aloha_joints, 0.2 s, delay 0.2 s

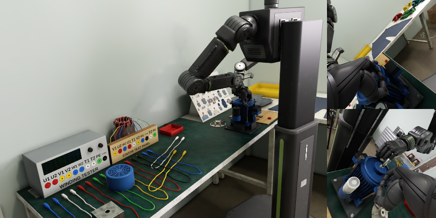R joints 66 43 -109 105 109 -45 -83, 313 -81 167, -6 8 -100, -58 81 10, 3, tips 15 28 89, 17 49 92, 6 37 57, -9 34 51, -17 33 47. L joints 28 41 -92 130 20 -46 9, 199 -14 168, 2 -10 -99, -10 99 -10, 3, tips 14 -28 90, 15 -49 92, 6 -36 58, -8 -34 52, -17 -33 47. Torso joints 871. Base. Camera -779 1151 627, 81 -50 -29, -55 -83 -8
[0.486, 0.720, -1.603, 2.268, 0.344, -0.801, 0.164, 0.03, 0.014, -0.028, 0.090, 0.015, -0.049, 0.092, 0.006, -0.036, 0.058, -0.008, -0.034, 0.052, -0.017, -0.033, 0.047, 1.145, 0.749, -1.901, 1.836, 1.908, -0.788, -1.450, 0.03, 0.015, 0.028, 0.089, 0.017, 0.049, 0.092, 0.006, 0.037, 0.057, -0.009, 0.034, 0.051, -0.017, 0.033, 0.047, 0.871, 0.000, 0.000, 0.000]

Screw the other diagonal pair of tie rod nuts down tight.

[0.967, 0.585, -1.927, 2.117, 1.115, -0.625, -0.533, 0.00, 0.016, -0.038, 0.085, 0.018, -0.037, 0.085, 0.006, -0.036, 0.054, -0.008, -0.034, 0.049, -0.017, -0.033, 0.045, 0.897, 0.970, -1.760, 2.107, 0.910, -0.430, -0.127, 0.00, 0.016, 0.038, 0.086, 0.018, 0.037, 0.085, 0.006, 0.037, 0.054, -0.008, 0.034, 0.049, -0.017, 0.033, 0.044, 0.869, 0.000, 0.000, 0.000]
